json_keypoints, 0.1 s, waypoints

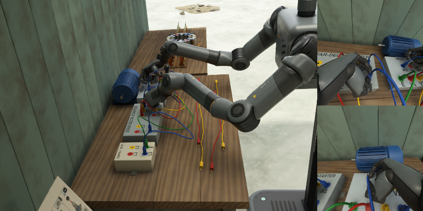R 714 -228 88, 4 65 -76, 97 -22 -14, 4, tips 17 32 107, 25 61 109, 6 44 75, -13 40 67. L 658 -61 79, -3 -70 -72, -95 -20 23, 0, tips 10 -36 107, 24 -53 110, 6 -45 63, -14 -43 56. Base. Camera 404 1354 814, 15 -87 -47, -99 -12 -10
{"right": {"points": [709.6, -305.1, 179.7, 702.5, -224.9, 89.8, 726.0, -230.3, 86.5], "thumb": [17.3, 31.5, 107.3], "index": [25.2, 61.1, 108.9], "middle": [5.6, 43.5, 74.6], "ring": [-13.1, 39.9, 66.6]}, "left": {"points": [661.3, 22.5, 165.1, 648.2, -63.1, 81.4, 667.2, -59.2, 76.8], "thumb": [10.1, -35.8, 107.0], "index": [24.5, -53.5, 110.2], "middle": [5.6, -45.2, 63.1], "ring": [-13.6, -42.7, 56.3]}, "base": [0.0, 0.0, 0.000]}

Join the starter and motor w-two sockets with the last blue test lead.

{"right": {"points": [710.5, -304.7, 179.6, 703.0, -224.5, 89.8, 727.2, -229.9, 86.4], "thumb": [16.9, 31.4, 107.8], "index": [25.6, 61.1, 108.9], "middle": [5.6, 43.6, 73.5], "ring": [-13.3, 39.5, 65.0]}, "left": {"points": [664.0, 24.5, 163.3, 650.5, -61.0, 79.6, 670.1, -56.9, 74.8], "thumb": [21.9, -60.5, 91.9], "index": [22.7, -30.9, 90.1], "middle": [5.6, -45.2, 62.6], "ring": [-13.7, -43.6, 56.3]}, "base": [0.0, 0.0, 0.001]}
